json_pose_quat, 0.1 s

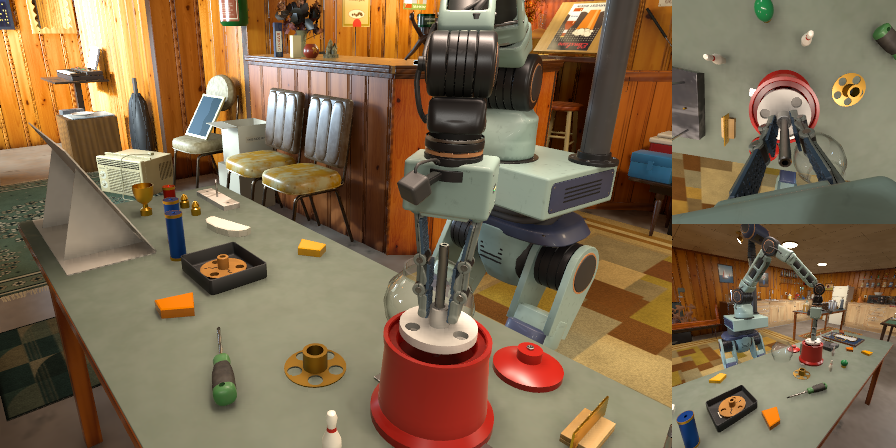R 458 278 174, 0 -1 -100, 54 -84 0, 23. Base. Camera 864 665 486, -51 -78 -36, -84 55 0
{"arm": {"position": [0.458, 0.278, 0.174], "rotation": [0.003, 0.960, 0.281, -0.001], "gripper": 0.023}, "base": [0.000, 0.000, 0.000]}

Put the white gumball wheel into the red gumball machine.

{"arm": {"position": [0.459, 0.278, 0.151], "rotation": [0.002, 0.960, 0.281, 0.002], "gripper": 0.000}}
